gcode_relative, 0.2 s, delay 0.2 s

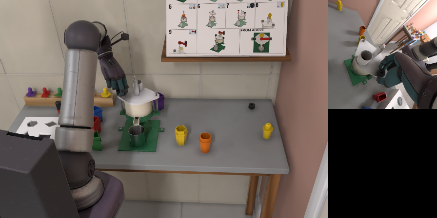R 527 64 200, -1 0 -100, -67 -74 0, 26, tips 14 25 125, 24 67 125, 6 67 125, -9 40 59, -22 40 53. Base. Camera -479 -457 952, 75 26 -61, 29 -96 -5

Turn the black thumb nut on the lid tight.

G91 G1 X0.1 Y0.0 Z-0.5 A0.2 B-0.3 C24.0 S27.5
M100 (ring) 0.1 0.1 1.1
M100 (little) -0.3 0.2 1.4
